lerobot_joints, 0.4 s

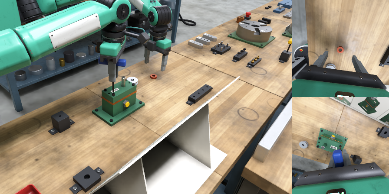R joints 99 2 -82 71 -84 101 -127, 608 96 170, 0 0 -100, 31 -95 0, 17. L joints 116 59 -120 94 102 -81 -73, 604 419 67, 0 0 -100, 97 -23 0, 80. Torso joints 533. Camera 985 -468 580, -34 74 -58, 88 46 7
{"right_j1.pos": 99.0, "right_j2.pos": 1.7, "right_j3.pos": -81.6, "right_j4.pos": 71.3, "right_j5.pos": -84.4, "right_j6.pos": 100.8, "right_j7.pos": -127.3, "right_grip.pos": 16, "left_j1.pos": 115.7, "left_j2.pos": 59.2, "left_j3.pos": -120.4, "left_j4.pos": 93.9, "left_j5.pos": 102.1, "left_j6.pos": -81.1, "left_j7.pos": -73.3, "left_grip.pos": 73, "t1.pos": 533.2}

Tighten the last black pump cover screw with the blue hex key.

{"right_j1.pos": 98.2, "right_j2.pos": 1.7, "right_j3.pos": -81.3, "right_j4.pos": 71.5, "right_j5.pos": -85.2, "right_j6.pos": 101.0, "right_j7.pos": -151.8, "right_grip.pos": 0, "left_j1.pos": 115.7, "left_j2.pos": 59.2, "left_j3.pos": -120.4, "left_j4.pos": 93.9, "left_j5.pos": 102.1, "left_j6.pos": -81.1, "left_j7.pos": -73.2, "left_grip.pos": 73, "t1.pos": 533.3}
